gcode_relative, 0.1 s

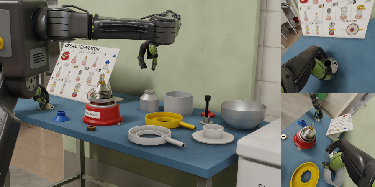R 497 -379 238, -1 0 -100, 50 87 0, 38, tips 15 20 124, 24 74 125, 6 73 125, -10 40 66, -21 39 59. L 566 134 18, 6 -47 -88, -99 -12 0, 18, tips 17 -23 106, 17 -69 107, 7 -43 74, -10 -41 66, -21 -39 60. Base. Camera -1216 -840 524, 94 27 -22, 28 -96 1

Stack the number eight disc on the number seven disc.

T1 G91 G1 X0.0 Y0.0 Z0.0 A0.0 B0.0 C0.0 S38.3
T2 G91 G1 X0.0 Y0.0 Z0.0 A0.0 B0.0 C0.0 S17.3
T2 M100 (thumb) -0.1 1.1 0.5
